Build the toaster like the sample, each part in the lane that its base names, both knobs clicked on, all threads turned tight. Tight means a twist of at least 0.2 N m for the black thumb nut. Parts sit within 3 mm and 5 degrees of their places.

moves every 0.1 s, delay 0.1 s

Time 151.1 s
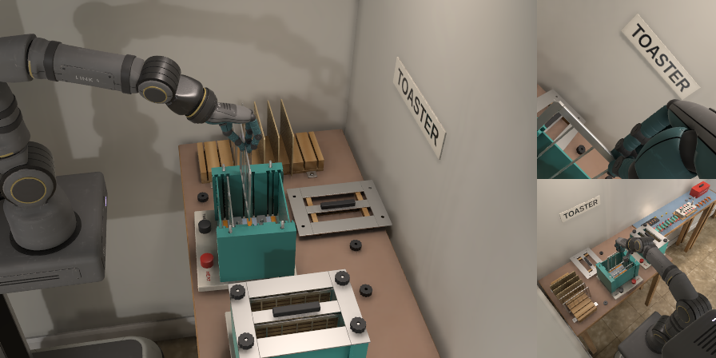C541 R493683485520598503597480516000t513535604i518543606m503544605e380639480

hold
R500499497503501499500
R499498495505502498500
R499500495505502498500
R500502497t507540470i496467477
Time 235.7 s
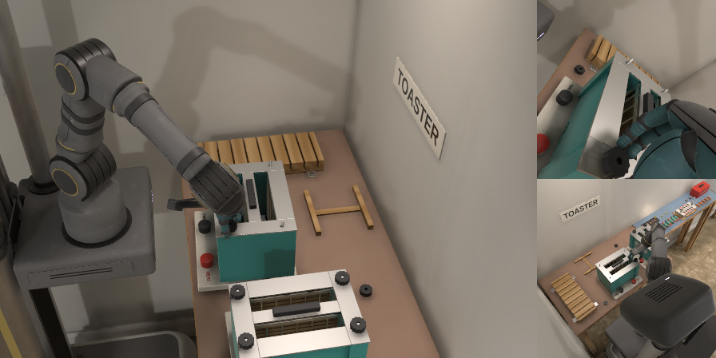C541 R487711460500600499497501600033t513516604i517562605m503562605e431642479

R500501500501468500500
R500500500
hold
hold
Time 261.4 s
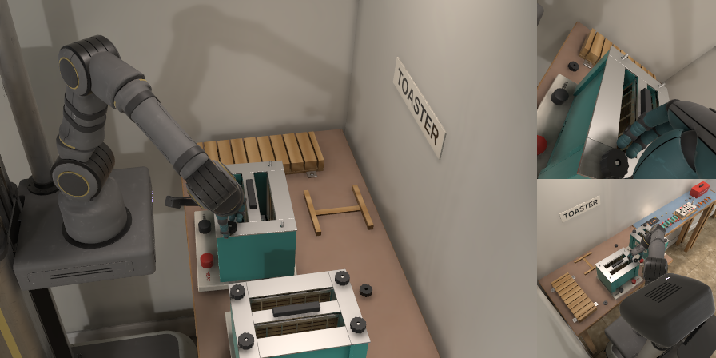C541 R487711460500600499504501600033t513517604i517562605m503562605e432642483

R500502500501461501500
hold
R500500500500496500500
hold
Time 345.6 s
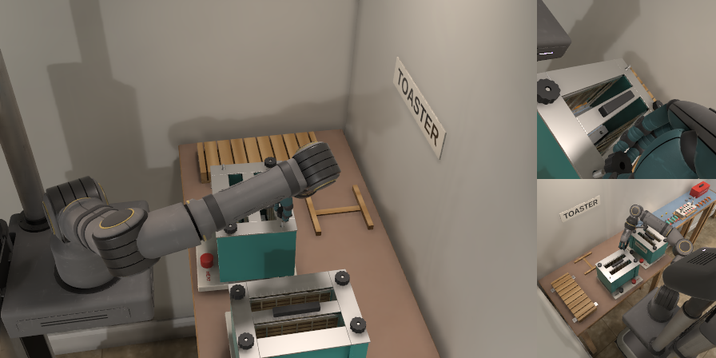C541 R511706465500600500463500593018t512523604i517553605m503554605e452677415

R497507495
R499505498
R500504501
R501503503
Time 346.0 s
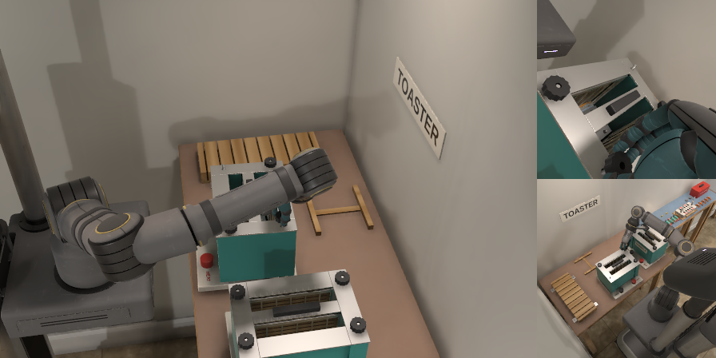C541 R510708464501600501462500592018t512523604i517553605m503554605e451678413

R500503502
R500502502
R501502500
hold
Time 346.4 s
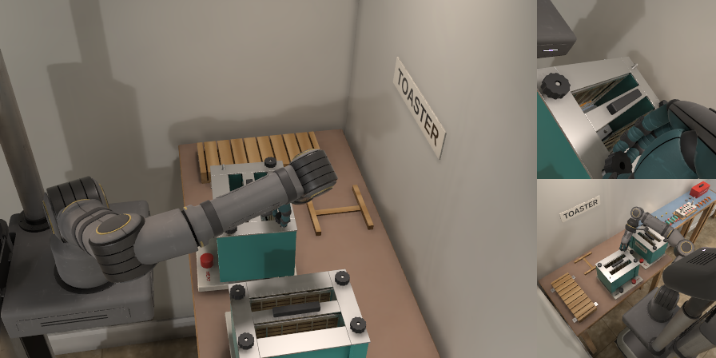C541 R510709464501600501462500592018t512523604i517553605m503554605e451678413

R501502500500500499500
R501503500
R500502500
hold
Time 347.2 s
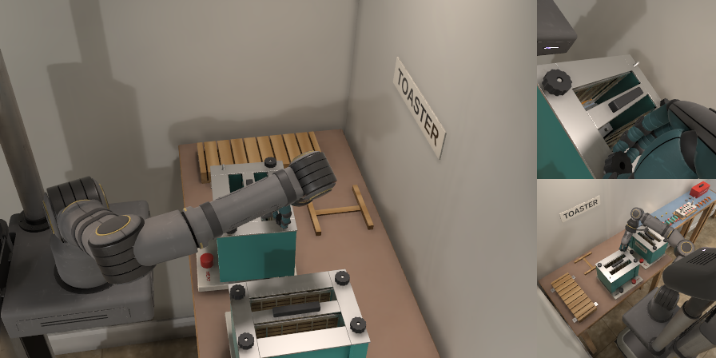C541 R510710464502600501462500592018t512523604i518553605m503554605e451678413

R500503500500503500500t502518494
R500502500500512500500
R500501501500524500500
R500500501500542500500t501514495i499492497
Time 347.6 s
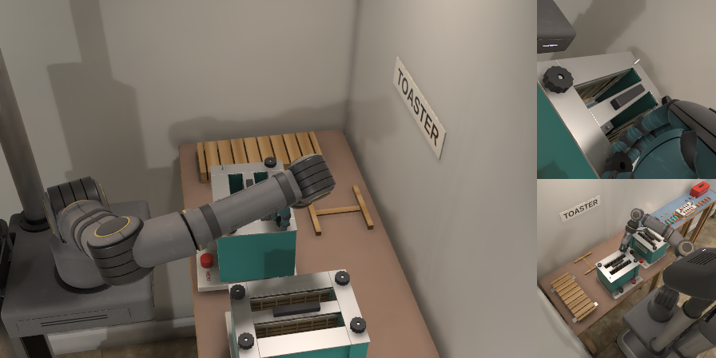C541 R510711464502600501468500595017t513524604i519552605m503555605e448678411

R500500502500557500500t501511497i499494498m501494498
R501499502501568500500
R501499502501572500500t502514496i499493497
R502499501501573500500t502516495i499491497m501493497
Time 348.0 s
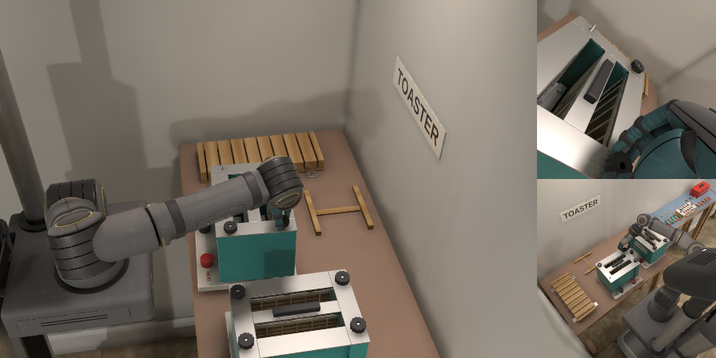C541 R511711465502600499532501595018t512523604i519553605m503555605e430666410

R502499501500573500500t503518495i499490497m501492497
R502499501500572499500e460434586
R502499500500572499500i498489496m500491496
R503501500501572500500t502516495
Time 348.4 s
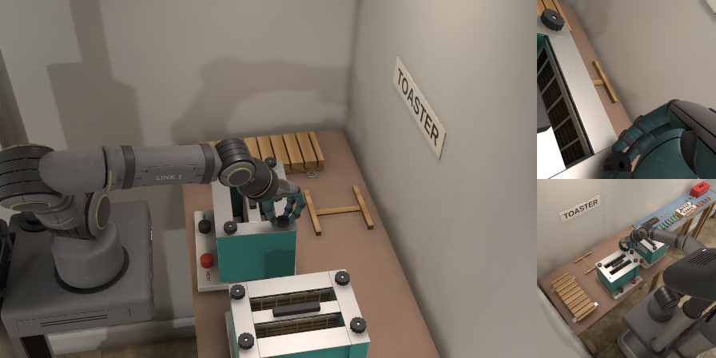C541 R511711465501600498592500538018t513524604i519553606m504555606e414644434

R503502500501573501500
R503502499500573501500
R503501498499573500500
R502500498499573499500
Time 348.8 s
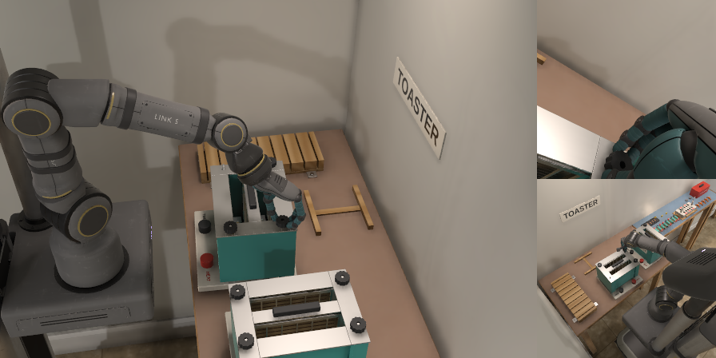C541 R512711465498600499590502457017t514524604i518553605m503555605e418638457

R501500497499573499500
R501500497499573500500e549513547
R500500497499573501500t500517494m501493497
R499500498499573501500
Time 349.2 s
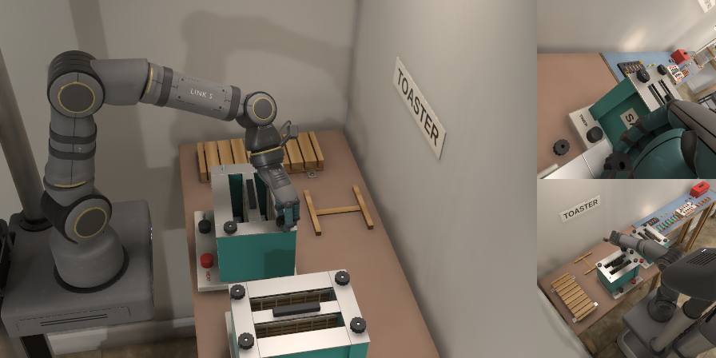C541 R512711465498600501527501404017t514523604i518552605m503553604e433641473

R499500498500569501500
R499500499500549501500
R499500500500526501500
hold
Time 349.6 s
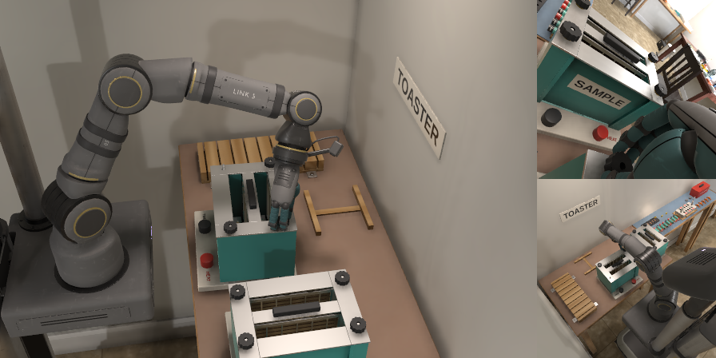C541 R512711464499600502457501410017t513523604i518552605m503554604e445649481

hold
hold
R500499500500498500500t500514496i500493498m500495498
R500499500500496500500t500505499i500498499m500498499
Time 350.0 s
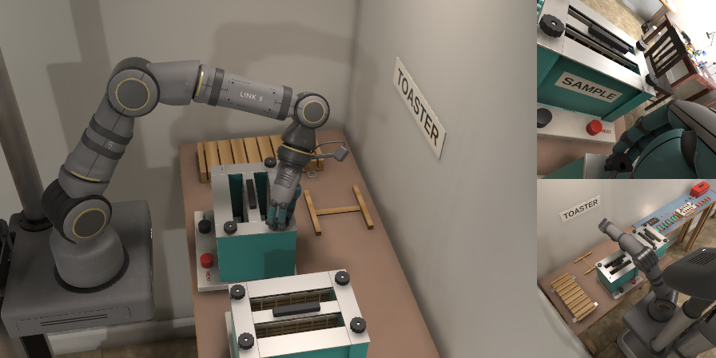C541 R512711464498600501454500411017t513523604i518552605m503554604e446649481

R500499500500493500500t500499500i500501500m500501500
R500499500500487500500t500499500i500501500m500501500
R500498500500468500500t500498500i500502500m500502500
R499498500500448500500t500498500i500502500m500503500
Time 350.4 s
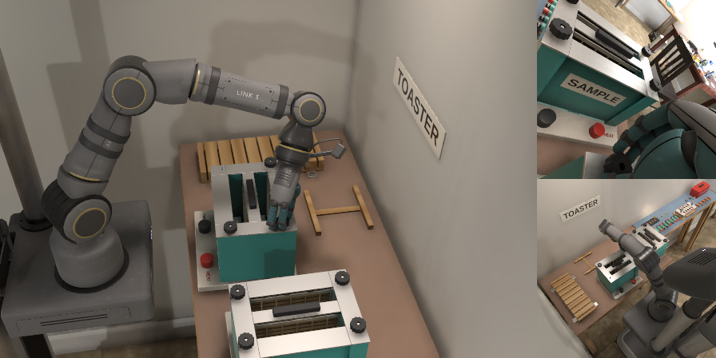C541 R512711464498600501468500405021t514521604i518554605m503555605e443647480

R499498500500433500500t499495500i500506500m500505500
R499498500500427500500t499495500i500506500m500505500
R500499501500426499500t499496500i500505501
R500499501500426499500t499499500m500502501
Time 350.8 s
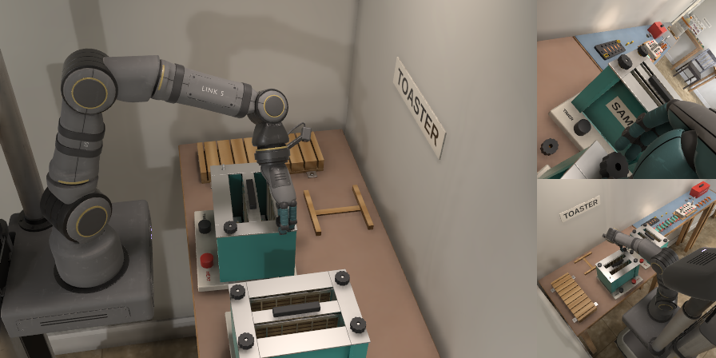C541 R512711464498600500546501411032t513516604i518560605m503561605e426639467

R499500501501426499500i500502500
R499500501501426499500e463503452
R500499500501427499500t500501500
R501498500500428499500e488515437
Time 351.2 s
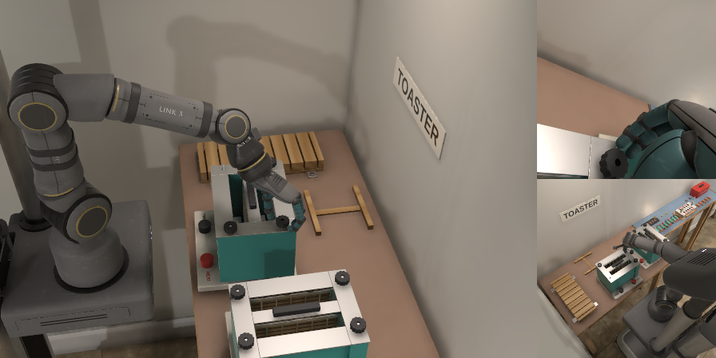C541 R511711465499600500597501478033t513516604i518562605m503562606e413639450

R501497499500428498500
R501499499500427499500
R501503499500426500500
R501505500500425501500e552569424
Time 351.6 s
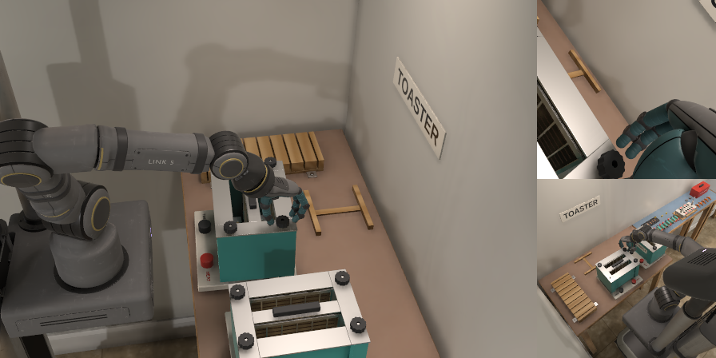C541 R511709464501600499582500558033t513516604i518562605m503562606e418651422

R501504500500425501500
R501503500500425500500
R501502500500425500500
R500503501500428500500
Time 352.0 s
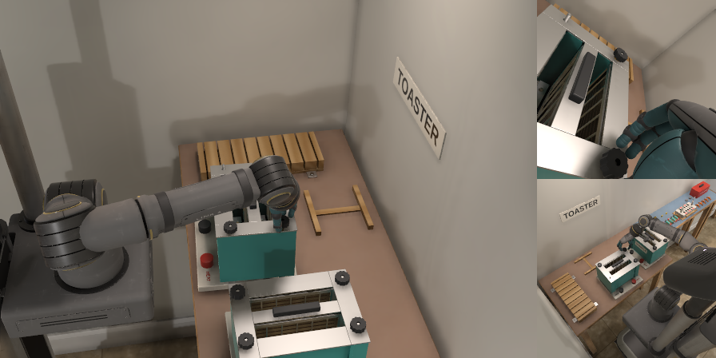C541 R511711464501600500508500600033t513516604i518562605m503562606e440672410

R500501501500447501500
R500500501500471501500
hold
R499499500
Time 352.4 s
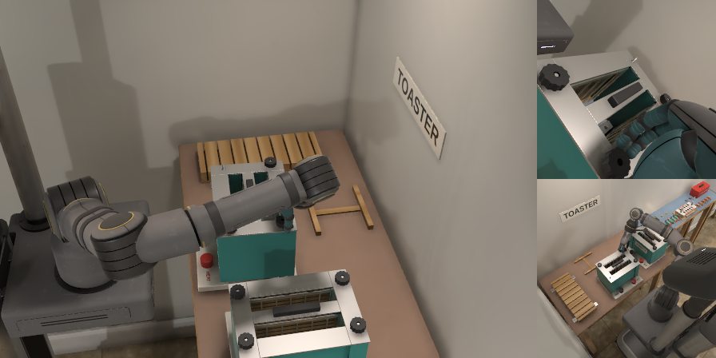C541 R511711465500600501462499593033t513516604i518562605m503562606e452677414

hold
hold
R501500499500502499500t500505500i500496500m501494500
R501500499499503499500
R501500499499503499500t500505500i500496500m500494499
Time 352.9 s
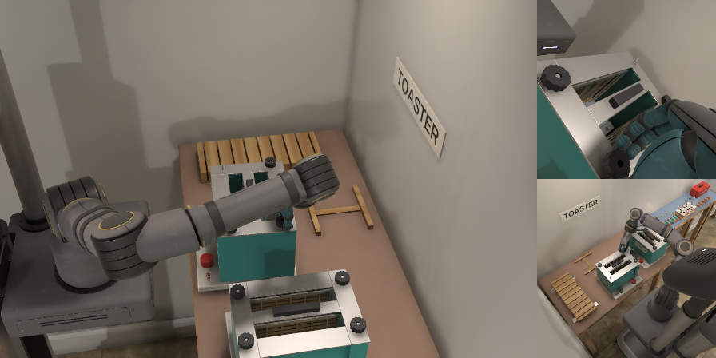C541 R511711464500600500464500593027t513520604i518559605m504558606e452677414

R500499500500503500500t500504500i500496500m500496499
R500499500500504500500t500504500i500496500m500499500
R500499500500505500500t500499500i499500500
R500500500500510500500t500506498i499497499m500497499
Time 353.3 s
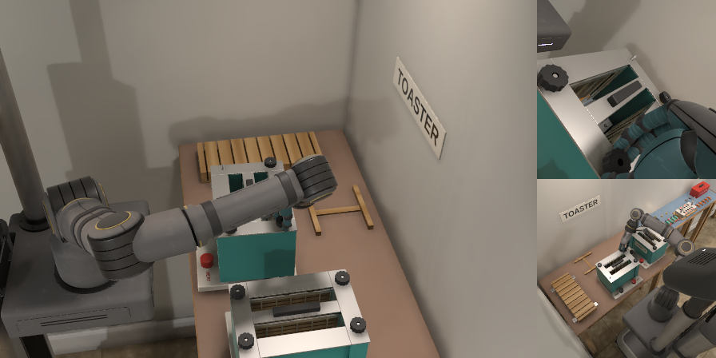C541 R511711464500600500468500595022t513522605i518557605m504556606e450676413

R501500500500518500500t501513496i499492498m500494498
R501500500500536500500t502518494i500489496m500493497
R501499500500553500500i500489497
R500499500501566500500t502517495i499489497m500494498e438465497
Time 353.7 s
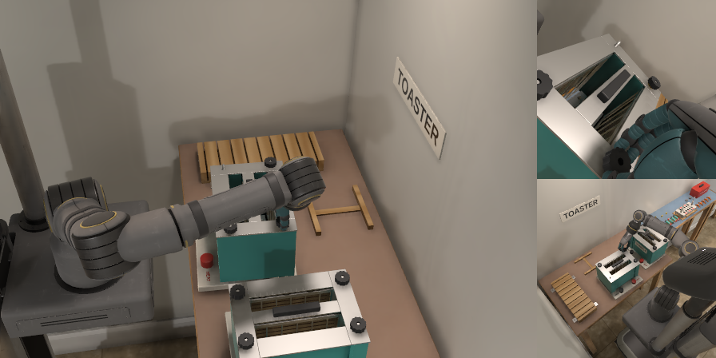C541 R511711464500600499502501600018t513524604i518556605m503554605e442672410

R500499500501571499500t501517495
R500499500501573499500
R501498500501573499500
R501498500501573499500
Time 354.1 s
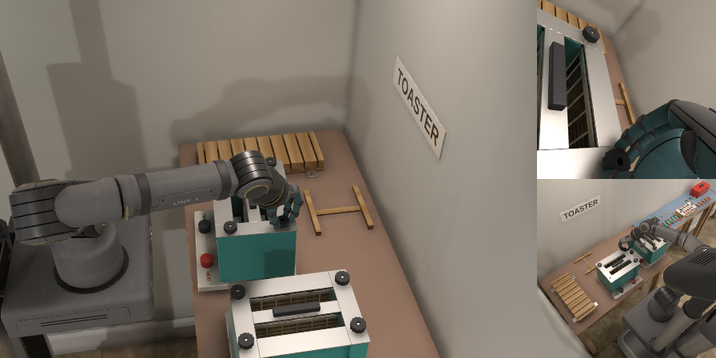C541 R511711464500600499576500565018t513525604i518556605m503555605e420654419

R501499500501573499500e471447598
R501501500501572500500
R501502500501571500500t501515495
R501501499501571500500
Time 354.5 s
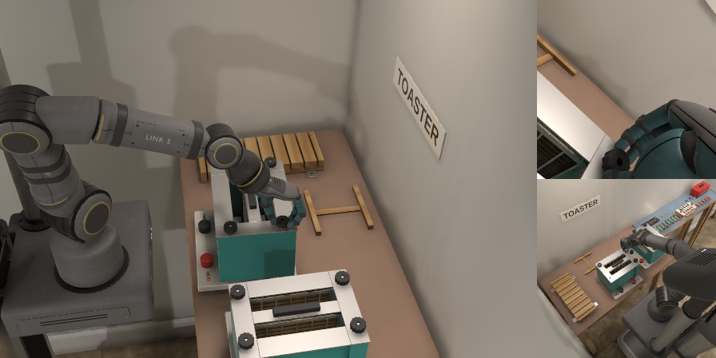C541 R511711465500600499599500488018t513525604i518556605m503554605e412639449

R501500499501572499500
R501500499500573499500
R501500499500574499500
R501500499500574499500
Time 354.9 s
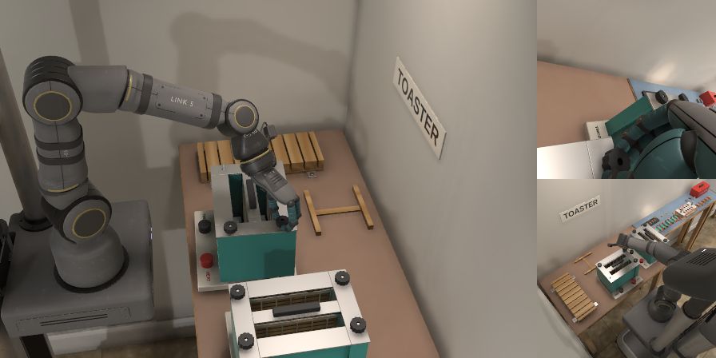C541 R511711465500600500557500418018t513524604i518556605m503554605e423639464

R500500499500573499500t500517494i500489496e552517543
R500500499500573500500
R500499500500570500500
R500499500500551500500
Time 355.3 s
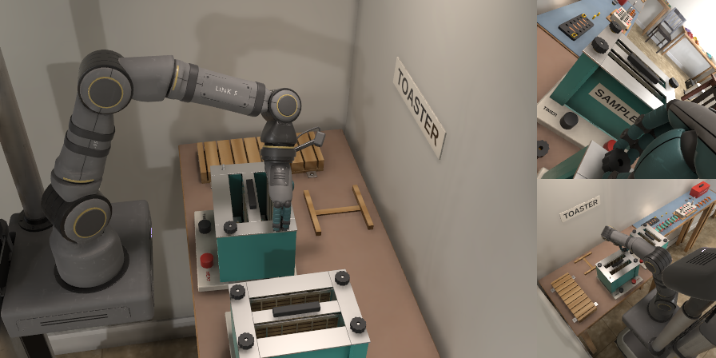C541 R512711465501600500475500403018t512524604i519555605m503553605e440645478

R500500500500528500500
hold
hold
hold
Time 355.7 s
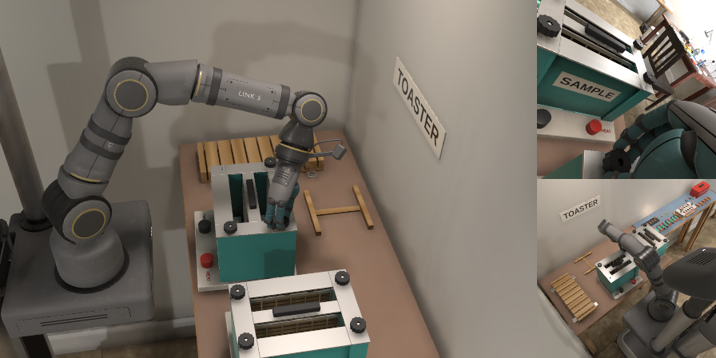C541 R512711465500600500452500412018t512524604i519555605m503554605e445649480

R499499500500498500500t502514496i499492498m501495499
R499499499500496500500t501505499i499497499m500498499
R500499499500493500500t500499500i500501500m500501500
R500499499500486500500i500501500
R500498499500468500500t499499500i500502500m500502500
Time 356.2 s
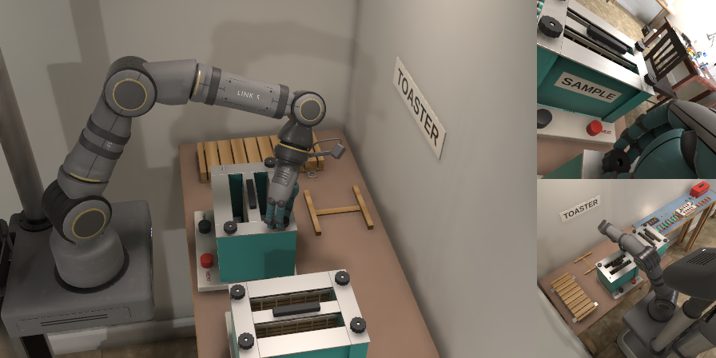C541 R512711465500600499457500410021t512522604i518556605m503555605e444648479

R500498499500448500500t499498500i500502500m500503500
R500498499500433500500t499495500i500505500m500507500
R499499500500427500500t500495500
R500499500500426500500
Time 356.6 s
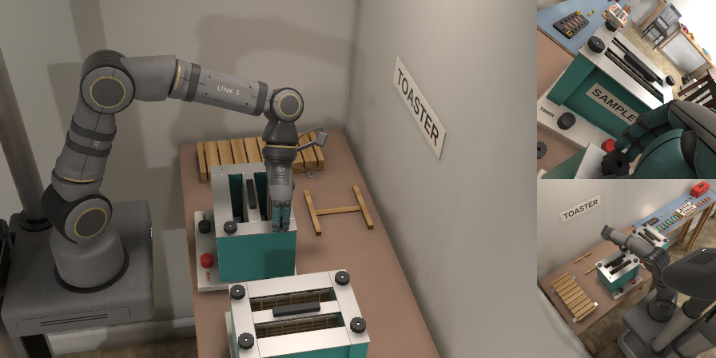C541 R512711464500600500514500401028t512519604i519560605m503559605e430640470

R500500500500426500500t501498500i499501500
R500500500500426500500
R500500500500426500500
R500499500500429499500e475506457
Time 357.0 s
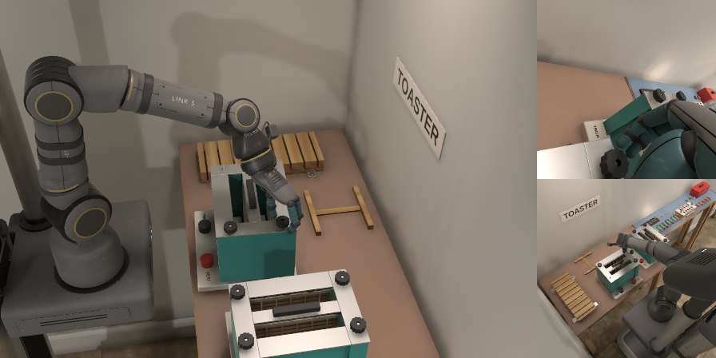C541 R511711465499600500585501447033t512516604i518562605m503562605e415638455

R501497499500432499500
R502497498500432499500e502521429
R502498498499430499500
R502502499500427500500
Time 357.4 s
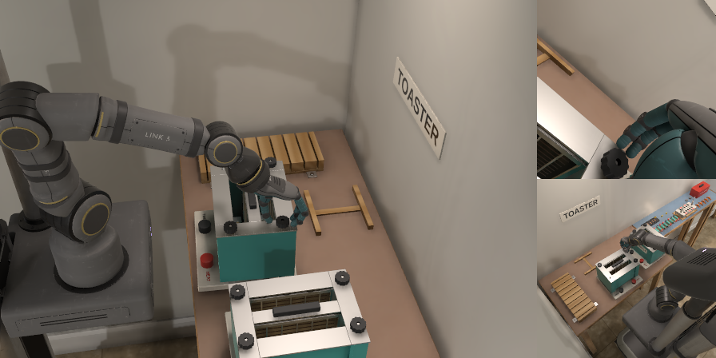C541 R511709465500600500597500524033t512516604i518562605m503562605e414644434

R501504499500425500500e547563418
R501505500500425501500e559566438
R501504500499425500500
R501503500499425500500
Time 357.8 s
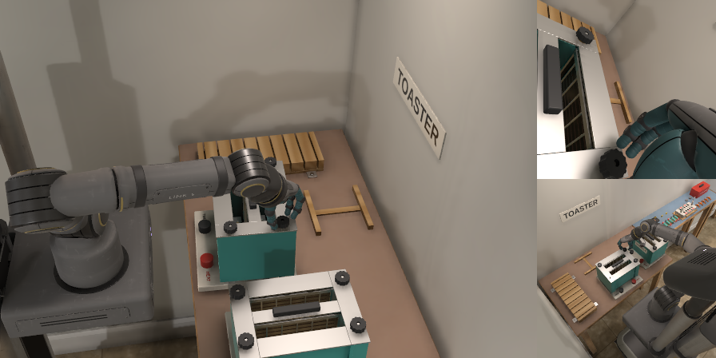C541 R511710464500600500545500590033t512516604i518562605m503562605e432665411

R501503501499426500500
R500502500500442500500
R500501501500466500500
hold
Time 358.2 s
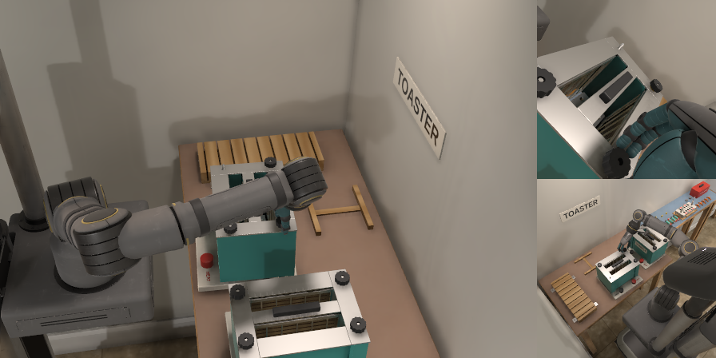C541 R512711464500600500468500595033t512516604i518562605m503562605e451675414

hold
hold
hold
R501499500500502501500t500504500i500497500m500496500
R501499500500503501500t500505500i500496500m500495500
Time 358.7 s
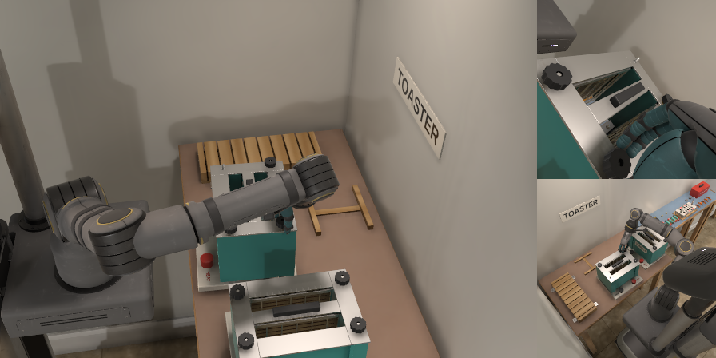C541 R511711464501600500463500593033t512516604i518562605m503562605e451675414

R501499500500504501500t500505500
R500500500500504500500t500504500i500496500m500495500
R500500500500504500500t500504500i500496500m500496500
R500500500500505500500t500504500
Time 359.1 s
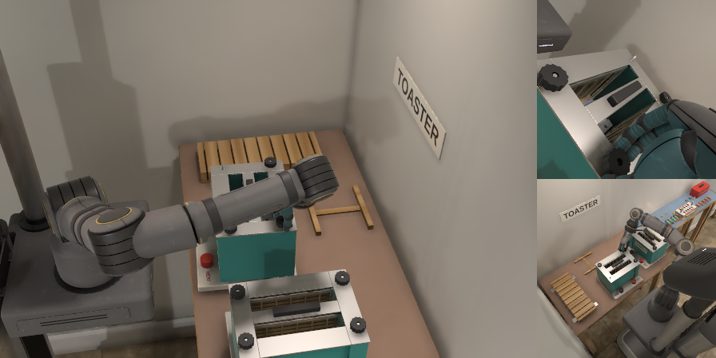C541 R511711464500600500467500594023t512522604i518557605m503556605e450675414

R500499500500509500500t501503500i500499500m500499500
R500500500500517500500t501510498i500495499m501498499
R500500500500536500500t502517495i500491497m501495498
R500499500500554500500t502518494i499489497
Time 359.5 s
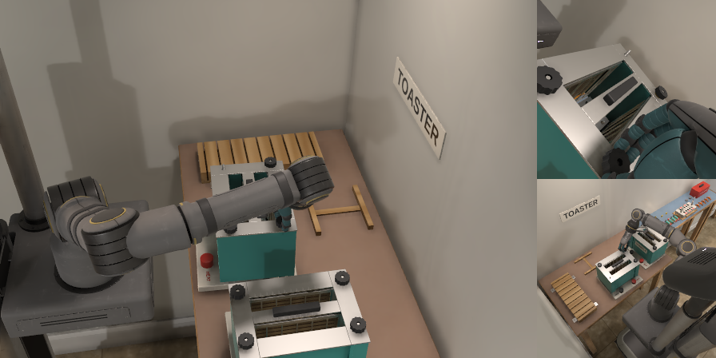C541 R511711464500600500480500598020t512523605i518556605m503555605e446673412

R500499500500567500500t502516495m500493498
R501499500500571500500t502512496i499492498m500494498
R501499500500572500500t502514496i499490497
R501498500500572499500t503516495i500489497m500493498
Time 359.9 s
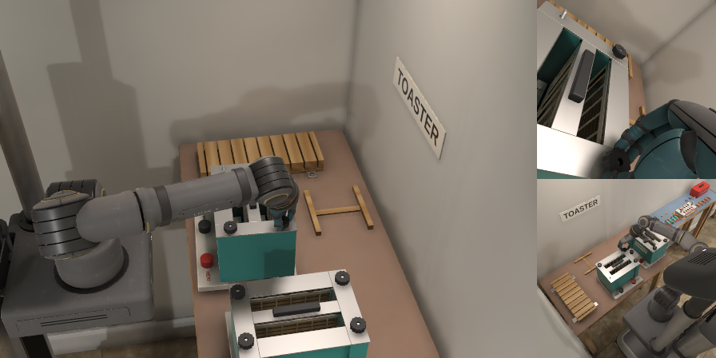C541 R511711464499600499552501585019t512524604i518556605m503554605e425657416

R501498500500573499500t503518494i499487496e458442586
R501499500500573499500m500493497
R501501500501571500500t502517494i499488496
R501502500501568500500t501515496i500489497m501494498
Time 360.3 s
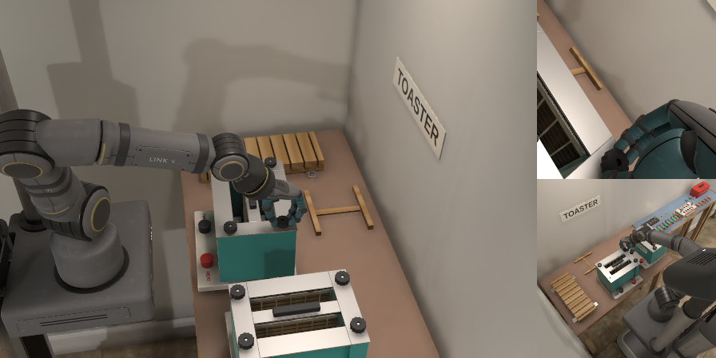C541 R511711465500600499598501518018t513524604i518556605m503554605e412640445

R501501499501569500500t501514496i500490497m501495498
R501500499500571499500
R501500499499573499500t502513496i499491497
R501500500499573499500t502513496m500496498
